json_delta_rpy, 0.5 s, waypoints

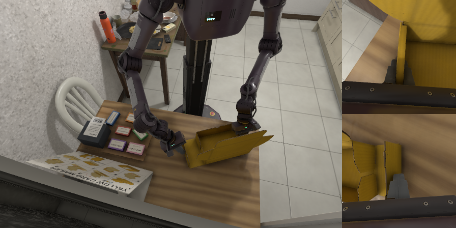R 469 -231 50, 20 41 -89, 13 -91 -39, 0. L 468 96 18, 46 3 -89, 5 -100 -1, 9. Base. Camera 804 -309 906, -55 6 -83, 18 98 -5

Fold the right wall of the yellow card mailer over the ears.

{"right": {"position": {"x": -0.3, "y": 31.4, "z": 25.2}, "rotation": {"roll": 0.5, "pitch": -4.5, "yaw": 0.2}, "grip": 0.31}, "left": {"position": {"x": -2.9, "y": 0.2, "z": -9.3}, "rotation": {"roll": 0.1, "pitch": -1.1, "yaw": -0.4}}, "base": {"forward": 0.3, "left": 0.0, "turn_left": 0.0}}
